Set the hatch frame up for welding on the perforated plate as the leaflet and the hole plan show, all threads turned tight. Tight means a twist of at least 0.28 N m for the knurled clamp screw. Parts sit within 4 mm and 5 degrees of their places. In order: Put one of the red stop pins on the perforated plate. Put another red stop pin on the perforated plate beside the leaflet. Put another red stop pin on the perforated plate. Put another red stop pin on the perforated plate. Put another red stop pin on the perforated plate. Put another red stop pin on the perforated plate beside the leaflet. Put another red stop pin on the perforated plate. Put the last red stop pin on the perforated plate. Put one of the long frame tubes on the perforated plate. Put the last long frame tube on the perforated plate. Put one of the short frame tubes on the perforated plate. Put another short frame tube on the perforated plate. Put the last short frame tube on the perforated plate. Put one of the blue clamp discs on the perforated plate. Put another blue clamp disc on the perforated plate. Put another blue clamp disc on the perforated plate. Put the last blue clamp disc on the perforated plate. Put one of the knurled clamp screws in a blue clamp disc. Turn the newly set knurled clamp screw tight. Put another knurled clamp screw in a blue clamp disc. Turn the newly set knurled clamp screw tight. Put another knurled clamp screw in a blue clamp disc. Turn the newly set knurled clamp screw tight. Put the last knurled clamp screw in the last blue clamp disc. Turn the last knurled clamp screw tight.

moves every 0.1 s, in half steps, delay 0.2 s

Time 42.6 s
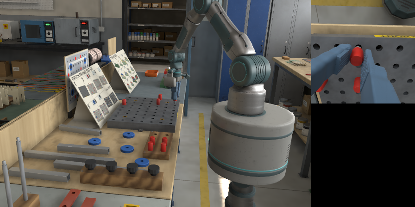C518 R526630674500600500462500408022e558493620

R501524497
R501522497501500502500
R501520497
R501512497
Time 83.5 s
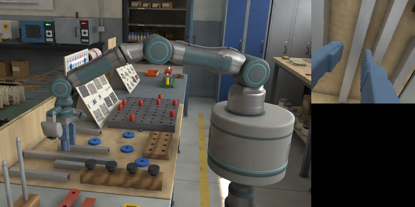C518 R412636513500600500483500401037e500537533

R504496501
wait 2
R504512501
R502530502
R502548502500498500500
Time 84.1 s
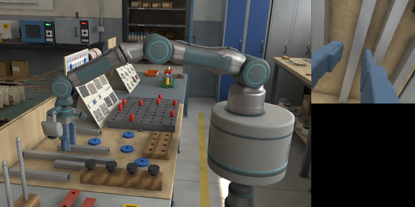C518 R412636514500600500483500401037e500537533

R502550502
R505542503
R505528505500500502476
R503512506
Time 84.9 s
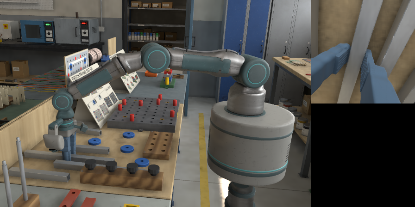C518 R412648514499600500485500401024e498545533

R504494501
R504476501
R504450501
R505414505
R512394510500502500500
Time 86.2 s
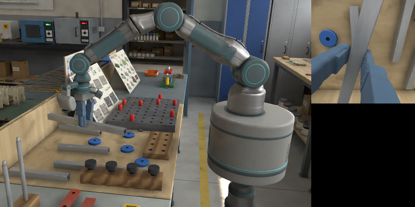C518 R430617537499600500452499412024e512504546

R588494614502562499500
R588492615502564499500
R589492616501564499500
R588494617501562498500
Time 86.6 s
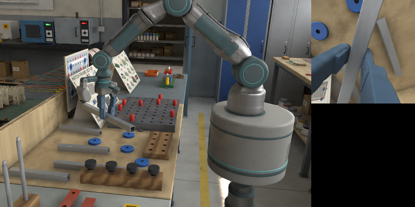C518 R447617560499600500419499441024e521492557

R586494616501560498500
R587494615501558498500
R587494616501554498500
R588496616500550498500
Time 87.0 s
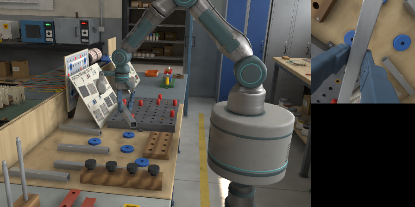C518 R463617583499600500402499480024e530485569

R586494616500542498500
R587496616502532498500
R586494616502518498500
R588496614
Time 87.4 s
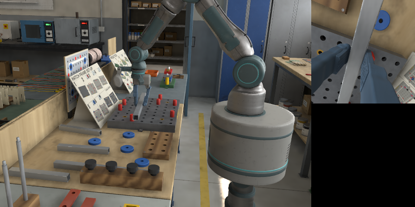C518 R481617606499600500401499510024e538481581

R586494616
R586496616
R584498614
R583504610
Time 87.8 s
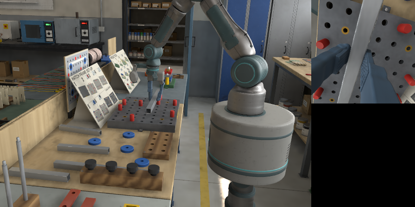C518 R498617629499600499401499513024e547480592

R576518601
R566532588
R542542557
R520540528
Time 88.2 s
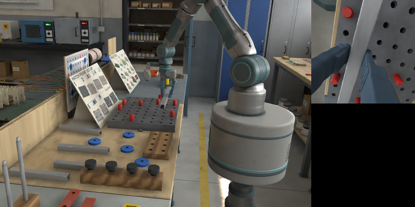C518 R513621650499600499401500514024e553483604

R505524505502498500500
hold
hold
R502494498
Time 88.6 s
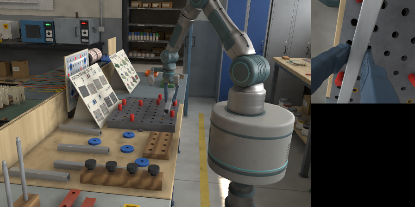C518 R515627653500600500401500513024e552487609

hold
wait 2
R499496494
R497496494
hold
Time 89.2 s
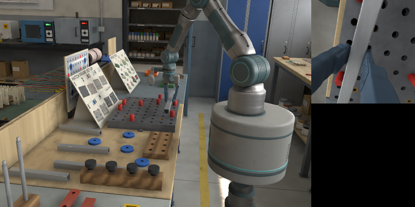C518 R515627653499600500401499513024e552487609

hold
hold
R500508498
R498524498502498500500
R498538498
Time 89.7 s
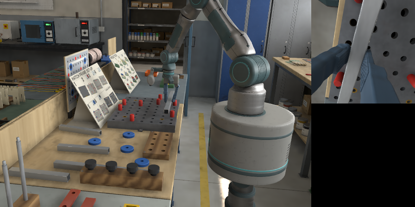C518 R515628653499600500401499513024e552487609

R500538498
R504532498
R508522497
R506510497
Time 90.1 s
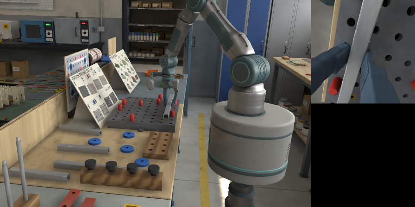C518 R515636653500600501401499512024e548492613

hold
hold
hold
R502500498500500500510
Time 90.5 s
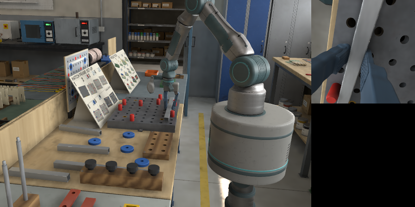C518 R515639653500600501401500512024e548493614

hold
hold
hold
R502496496
R500494496
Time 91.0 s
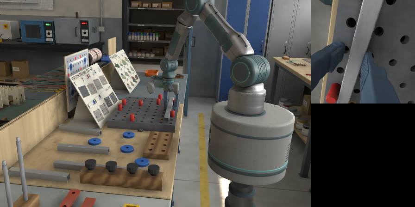C518 R515639653500600501401500512034e548494614

R498482496
R498464498
R495456491
R491460475500498500500
R479472446500494500500
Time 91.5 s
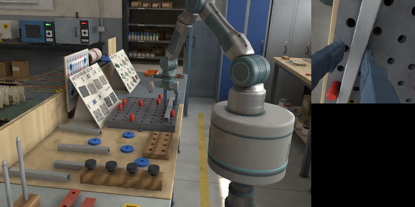C518 R515635653500600501401499512034e549490611

R466480413500486500500
R454488386500478500503
R450494371500472500500
R448498368500468500500
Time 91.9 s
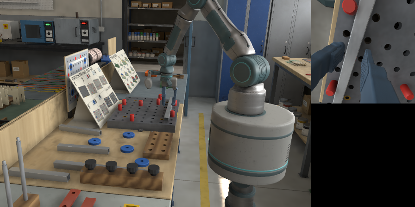C518 R510630641500600501400500506034e546485602

R446498367498466500500
R446498366498462500500
R445498366498460500500
R448498365498458500500
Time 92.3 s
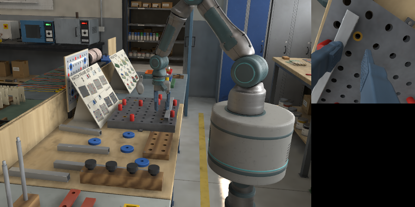C518 R499629615500600501401500484037e539483587

R446498365498458501500
R447498364497458501500
R445498366497456501500
R446498367497456501500
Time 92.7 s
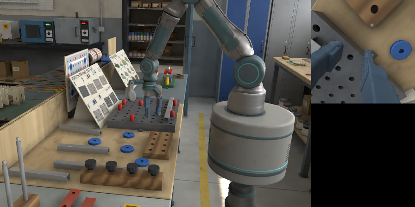C518 R488629588500600502410501457037e533483572

R445500366497456501500
R445498366497456500500
R445498368497456500500
R446498368497456500500
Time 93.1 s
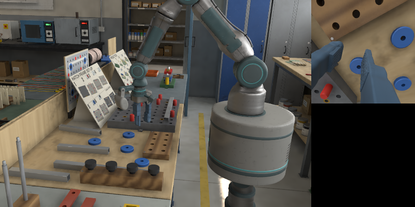C518 R477630562500600502427501432037e527485556

R446498368497458500500
R445498367497460502500
R446498367497462502500
R446498368498464501500
